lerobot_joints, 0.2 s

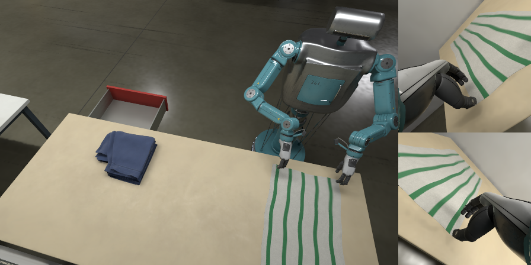R joints 48 28 -52 96 22 -77 49, 556 -149 886, 0 0 -100, 100 1 0, 44, tips 16 17 124, 21 76 126, 4 76 126. L joints 48 24 -49 92 20 -78 47, 568 143 888, 0 0 -100, -100 -1 0, 45, tips 15 -17 124, 21 -76 125, 4 -77 125. Torso joints 338. Base. Camera 1261 -431 1951, -58 -15 -80, -26 97 1
{"right_j1.pos": 48.1, "right_j2.pos": 27.8, "right_j3.pos": -52.4, "right_j4.pos": 95.8, "right_j5.pos": 21.7, "right_j6.pos": -77.0, "right_j7.pos": 49.3, "right_grip.pos": 46, "right_thumb_x.pos": 15.7, "right_thumb_y.pos": 16.7, "right_thumb_z.pos": 124.1, "right_index_x.pos": 21.4, "right_index_y.pos": 75.8, "right_index_z.pos": 125.7, "right_middle_x.pos": 3.8, "right_middle_y.pos": 76.4, "right_middle_z.pos": 125.5, "left_j1.pos": 47.8, "left_j2.pos": 24.0, "left_j3.pos": -49.3, "left_j4.pos": 92.2, "left_j5.pos": 19.6, "left_j6.pos": -77.9, "left_j7.pos": 46.9, "left_grip.pos": 47, "left_thumb_x.pos": 15.2, "left_thumb_y.pos": -16.6, "left_thumb_z.pos": 124.5, "left_index_x.pos": 20.7, "left_index_y.pos": -75.6, "left_index_z.pos": 125.3, "left_middle_x.pos": 4.2, "left_middle_y.pos": -77.0, "left_middle_z.pos": 125.2, "t1.pos": 338.3, "forward.pos": 0.0, "left.pos": 0.0, "turn_left.pos": 0.0}

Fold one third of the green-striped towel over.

{"right_j1.pos": 47.2, "right_j2.pos": 27.4, "right_j3.pos": -52.9, "right_j4.pos": 94.0, "right_j5.pos": 20.7, "right_j6.pos": -74.9, "right_j7.pos": 49.4, "right_grip.pos": 46, "right_thumb_x.pos": 15.6, "right_thumb_y.pos": 16.8, "right_thumb_z.pos": 124.1, "right_index_x.pos": 21.4, "right_index_y.pos": 75.9, "right_index_z.pos": 125.8, "right_middle_x.pos": 3.8, "right_middle_y.pos": 76.4, "right_middle_z.pos": 125.5, "left_j1.pos": 47.5, "left_j2.pos": 24.1, "left_j3.pos": -50.8, "left_j4.pos": 90.2, "left_j5.pos": 19.1, "left_j6.pos": -75.1, "left_j7.pos": 47.8, "left_grip.pos": 45, "left_thumb_x.pos": 15.3, "left_thumb_y.pos": -17.1, "left_thumb_z.pos": 124.4, "left_index_x.pos": 20.7, "left_index_y.pos": -75.6, "left_index_z.pos": 125.2, "left_middle_x.pos": 4.2, "left_middle_y.pos": -75.4, "left_middle_z.pos": 124.7, "t1.pos": 338.2, "forward.pos": 0.0, "left.pos": 0.0, "turn_left.pos": 0.0}
